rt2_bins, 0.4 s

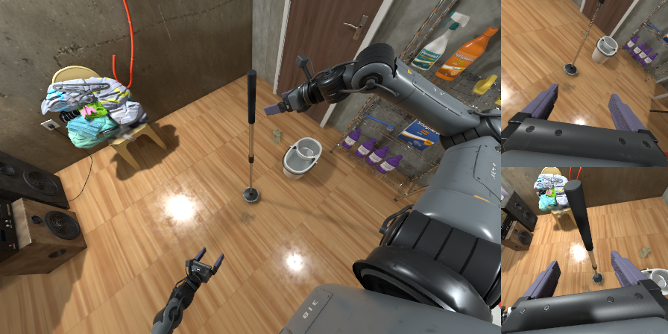R 514 -436 1199, 74 12 -67, 12 -99 -4, 94. L 355 78 673, 30 -75 -58, -81 -52 25, 94. Base. Camera 210 -43 1605, 37 -32 -87, -66 -75 0

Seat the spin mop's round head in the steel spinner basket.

0 165 125 173 122 125 123 0 128 128 128 128 128 128 0 128 128 128
